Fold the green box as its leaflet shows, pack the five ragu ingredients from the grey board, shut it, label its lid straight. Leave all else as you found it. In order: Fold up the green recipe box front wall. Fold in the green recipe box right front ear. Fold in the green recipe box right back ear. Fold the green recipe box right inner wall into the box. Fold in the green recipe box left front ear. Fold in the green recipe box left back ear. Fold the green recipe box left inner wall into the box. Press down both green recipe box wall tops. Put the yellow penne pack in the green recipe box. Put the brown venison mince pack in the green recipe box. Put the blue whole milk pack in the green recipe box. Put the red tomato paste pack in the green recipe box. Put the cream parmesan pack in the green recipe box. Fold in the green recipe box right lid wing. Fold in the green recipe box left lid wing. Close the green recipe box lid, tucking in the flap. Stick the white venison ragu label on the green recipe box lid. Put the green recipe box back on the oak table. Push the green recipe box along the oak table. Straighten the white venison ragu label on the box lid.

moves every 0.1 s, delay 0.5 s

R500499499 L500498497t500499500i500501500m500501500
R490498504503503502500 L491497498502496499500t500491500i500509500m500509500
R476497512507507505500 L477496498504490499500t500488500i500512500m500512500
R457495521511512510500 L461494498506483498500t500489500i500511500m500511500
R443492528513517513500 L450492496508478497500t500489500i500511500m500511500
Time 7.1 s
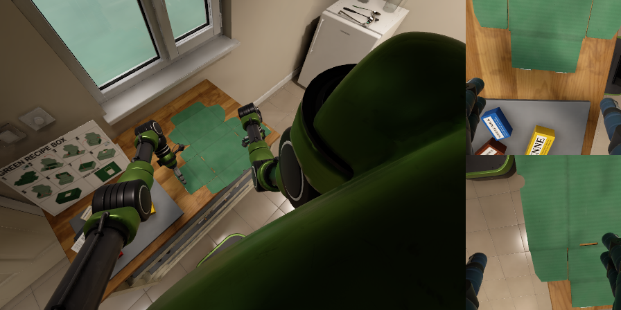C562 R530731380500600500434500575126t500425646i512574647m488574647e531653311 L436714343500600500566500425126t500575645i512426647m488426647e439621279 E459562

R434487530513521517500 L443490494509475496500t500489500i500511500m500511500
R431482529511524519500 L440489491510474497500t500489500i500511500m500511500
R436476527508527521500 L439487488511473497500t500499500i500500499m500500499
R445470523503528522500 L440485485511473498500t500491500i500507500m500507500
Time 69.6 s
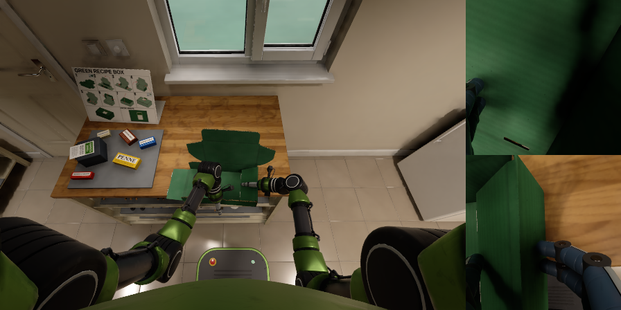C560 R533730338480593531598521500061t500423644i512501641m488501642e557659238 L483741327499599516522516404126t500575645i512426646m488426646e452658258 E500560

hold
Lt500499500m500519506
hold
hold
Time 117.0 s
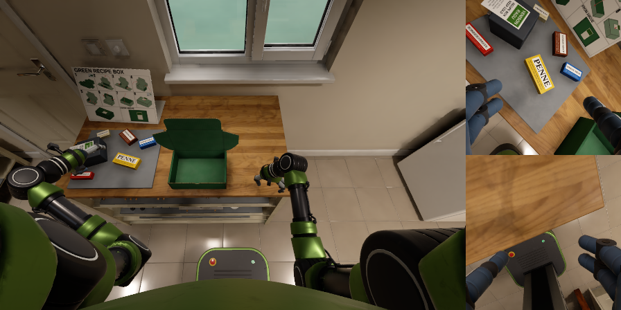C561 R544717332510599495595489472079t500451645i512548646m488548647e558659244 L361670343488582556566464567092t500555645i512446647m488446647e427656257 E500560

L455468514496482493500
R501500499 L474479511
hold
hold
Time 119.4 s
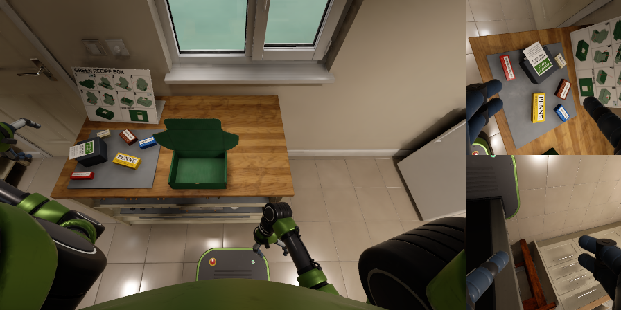C561 R546732260533582452594470514079t500451645i512548646m488548647e570652211 L327648346483586548531459586092t500555645i512446647m488446647e401643269 E500560

R520492422488503496500
R517491428489502495500
R514491441490502496500
R512493459493501497500e539485495
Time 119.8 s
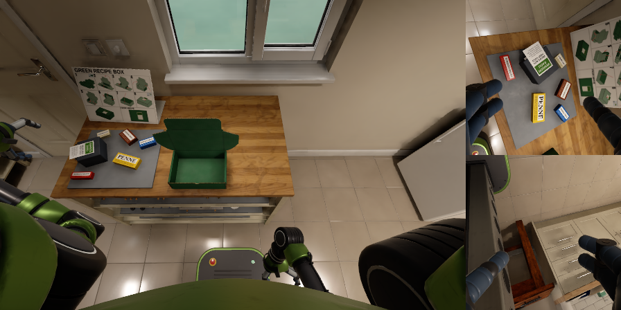C561 R553733233533573440594469514079t500451645i512548646m488548647e572644196 L326648347483586548531459586092t500555645i512446647m488446647e400643269 E500560

R508495476e529491501
R505497486497501499500e530494507
R504499492499500499500e504496497
R505501494501500499500e461496482
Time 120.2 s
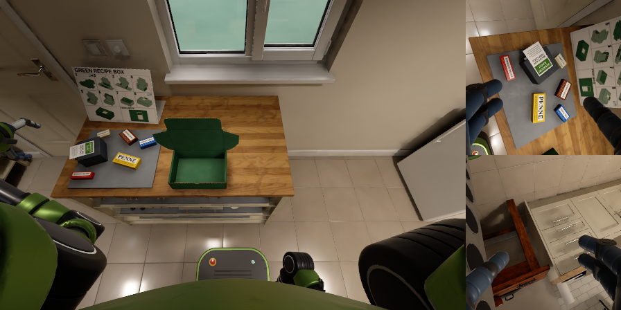C561 R559730210534563431593466515079t500451645i512548646m488548647e580636187 L327648347483586548531459586092t500555645i512446647m488446647e401643269 E500560

R504501493501500499500e420496471 L501500499
R501497488498500499500e394496474
R499494486496500500500e411496485
R499494486496500500500e450496493
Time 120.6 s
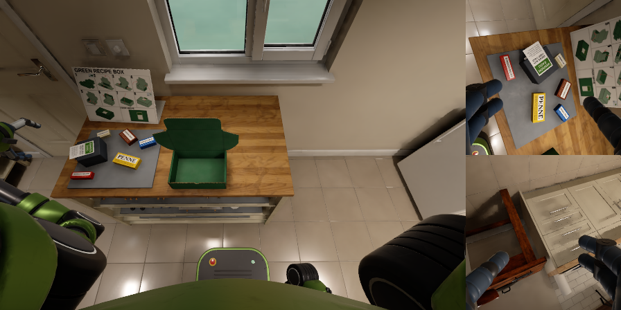C561 R561728203535560428592465516079t500451645i512548646m488548647e587633187 L326648347483586548531459586092t500555645i512446647m488446647e400643269 E500560

R501495489497500500500e488496496
R504497491498500499500e510496497
R505498491498500499500e515497497
R505498490e513496497
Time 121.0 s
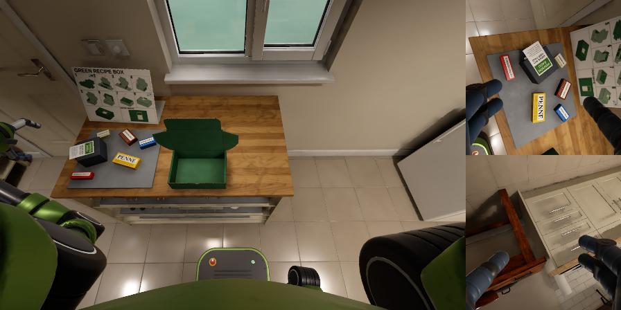C560 R562728200535559427592465516079t500451645i512548646m488547647e561632179 L327648347483586548531459586092t500555645i512446647m488446647e401643269 E500560

R503498489498500499500
R502498490
R501498493
R501499496499500500500
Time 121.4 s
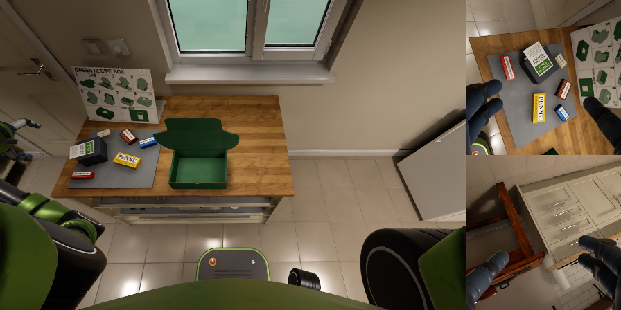C561 R562727197535557426592464517079t500451645i512548646m488547647e560630177 L327648346483586548531459586092t500555645i512446647m488446647e401643269 E500560

hold
hold
hold
hold
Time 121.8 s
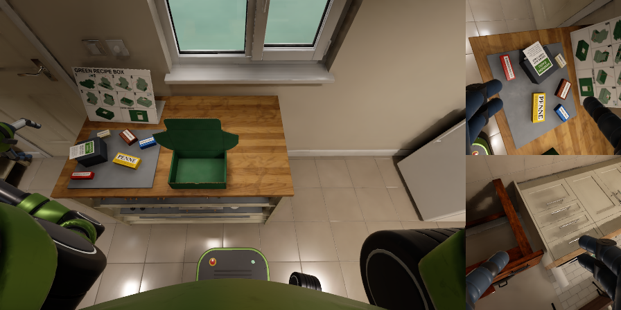C561 R562726194536555425592464517079t500451645i512548646m488547647e562629177 L327648347483586548531459586092t500555645i512446647m488446647e401643269 E500560

hold
hold
R501501501
hold
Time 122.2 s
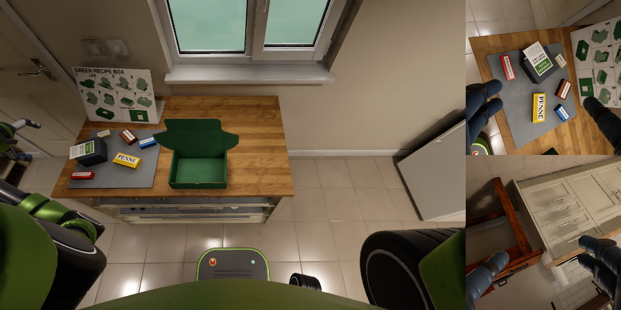C561 R562726193536555424592464517079t500451645i512548646m488547647e562629176 L327648346483586548531459586092t500555645i512446647m488446647e401643269 E500560

hold
hold
hold
B502502500
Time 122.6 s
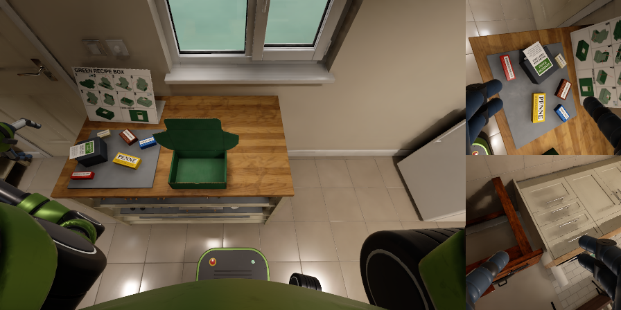C561 R562726193536555424592464517079t500451645i512548646m488547647e562629177 L327648347483586548531459586092t500555645i512446647m488446647e401643269 E500560

B507509500
B516519501
B525530502
B532539502
L495505506499500499500 B537545502
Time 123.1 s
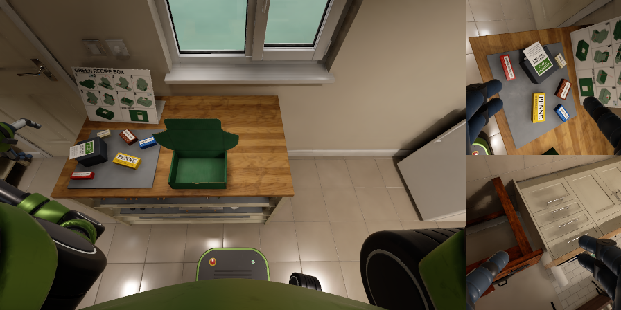C560 R562726194536555424592464517079t500451645i512548646m488548647e561630177 L327648347483586548531459586092t500555645i512446647m488446647e400643269 E500560

L496503503 B540549503
B540550503
B538547503
B534542502
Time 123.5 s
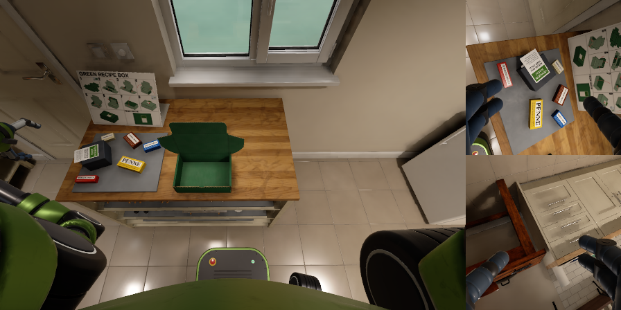C560 R561727195536555425592464517079t500451645i512548646m488548647e559630179 L326647347483586548531459586092t500555645i512446647m488446647e398643271 E500560

B529535502
B521526501
B513515501
hold
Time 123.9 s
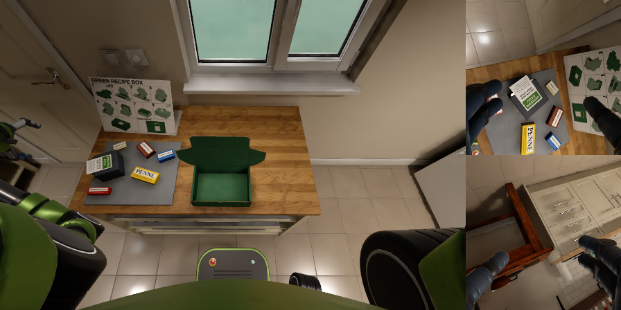C561 R563726193536555424592464517079t500451645i512548646m488547647e565630174 L327649346484587547531459586092t500555645i512446647m488446647e404643267 E500560

hold
hold
hold
hold
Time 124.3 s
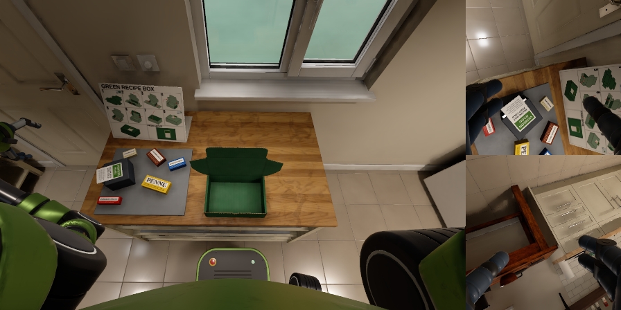C561 R563726193536554424592464518079t500451645i512548646m488547647e564629175 L328649346484587547531459586092t500555645i512446647m488446647e403643267 E500560

hold
hold
hold
hold
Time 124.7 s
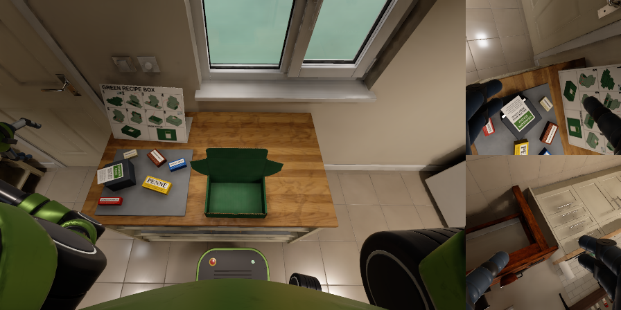C560 R562726194536555425592464517079t500451645i512548646m488547647e561630178 L326648347483586548531459586092t500555645i512446647m488446647e399643270 E500560

hold
hold
hold
hold
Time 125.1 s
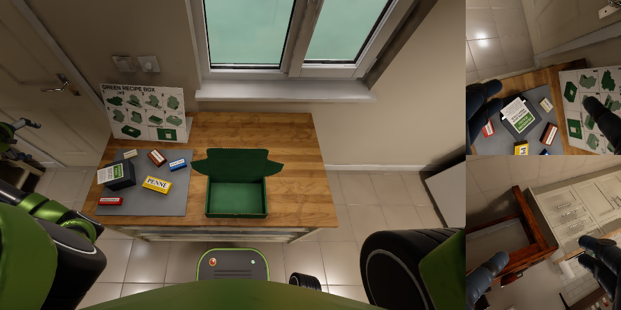C561 R563726193536555424592464517079t500451645i512548646m488547647e562630176 L327649346484587547531459586092t500555645i512446647m488446647e401643269 E500560

R501501500 L501500500
R501505500e500504500 L502504500e500505500
R501511500e500511500 L502509499e500511500
R501518500e498518500 L502517499e500519500
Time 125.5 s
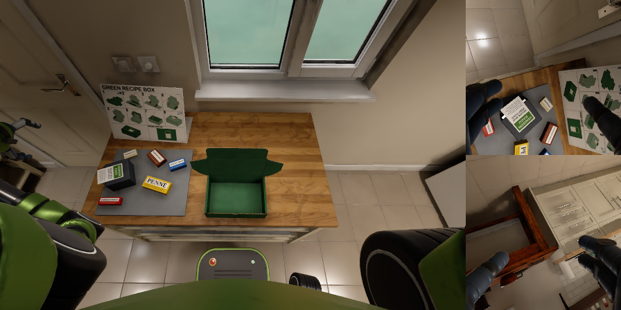C560 R562726194536555424592464517079t500451645i512548646m488547647e561630177 L326648347484586547531459586092t500555645i512446647m488446647e400643269 E500560

R501525500e499524500 L501524500e500524500
R501532500e499529502 L501531500e501528499
R501533500e499531502 L501533500e501529499
R501533500e500531502 L501532500e501530499
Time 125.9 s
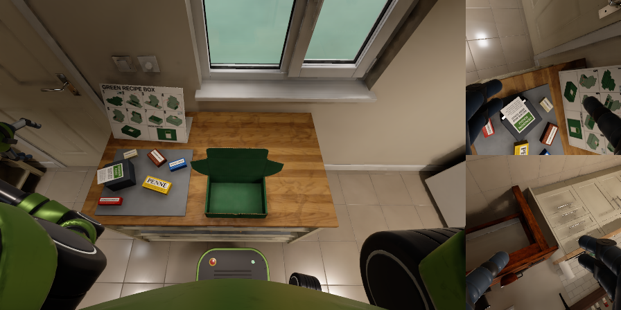C561 R562726194536555424592464517079t500451645i512548646m488547647e562630177 L327649346484587547531459586092t500555645i512446647m488446647e401643269 E500560

R501531499e500529501 L501529500e500529500
R501528499e500528500 L501527499e500528500
R501528499e500527500 L501526499e500528500
R501528500e500528500 L501527499e500528500
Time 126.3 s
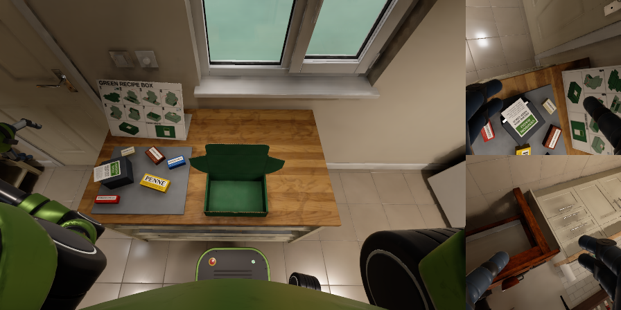C561 R562727194536555424592464517079t500451645i512548646m488547647e562630178 L327650346484587547531459586092t500555645i512446647m488446647e401643269 E500560

R501529500e500528500 L501527500e500528500
R501527500e500527499 L501526500e500528500
R501528500e499528500 L502527500e500528500
R501527500e499527499 L502526500e500528500
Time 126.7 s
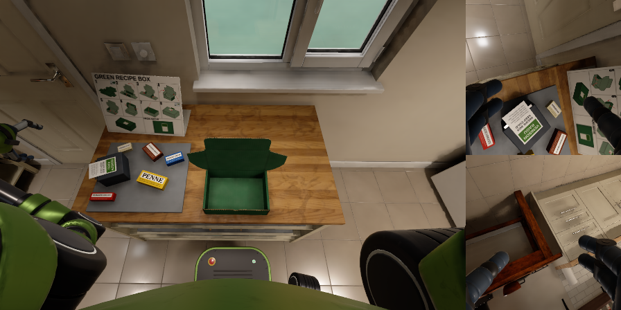C561 R562728194536555424592464517079t500451645i512548646m488547647e562630178 L327650346484586547531459586092t500555645i512446647m488446647e401643269 E500560

R501528500e499528500 L501527500e500528500
R501528500e500528500 L501527500e500528500
R501528499e500528500 L501527499e499528500
R501526500e500527499 L501525499e499528500
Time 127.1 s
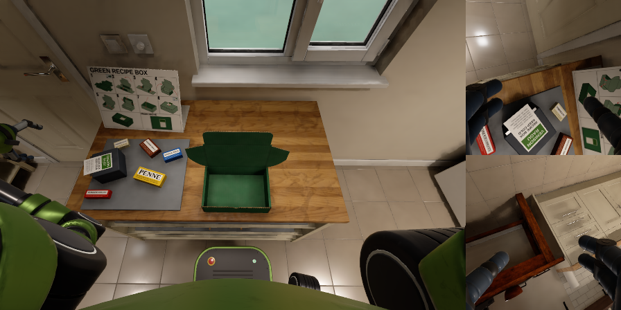C561 R562728194536555424592464517079t500451645i512548646m488547647e562630178 L327650346484586547531459586092t500555645i512446647m488446647e401643269 E500560

R501522500e500525497 L501521499e498527501
R501516500e500519497 L501514500e498520501
hold
L501502500
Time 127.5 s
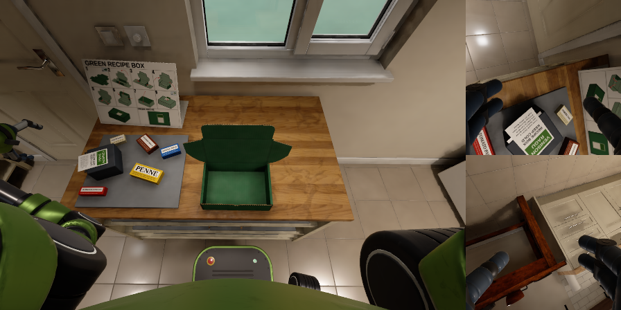C561 R562728194536555424592464517079t500451645i512548646m488547647e562631178 L327650347484586547531459586092t500555645i512446647m488446647e401643269 E500560

hold
hold
hold
L517505500497501500500t500498500m500501500
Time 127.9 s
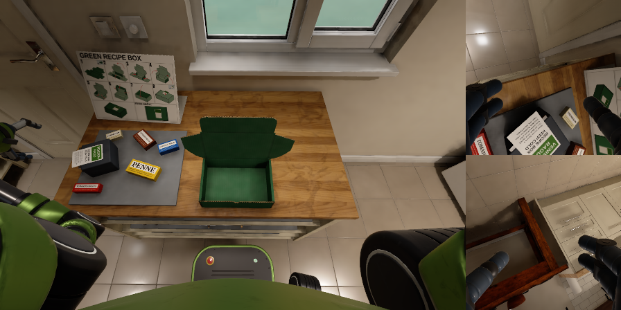C561 R562726194536555424592464517079t500451645i512548646m488547647e562630177 L327648346484587547531459586092t500555645i512446647m488446647e400643269 E500560

L534511500493501499500t500495500i500508500m500505500
L554516501489500499500
L567517500486498499500t500495500i500503499m500505500
L575515499484494499500t500499500m500501500
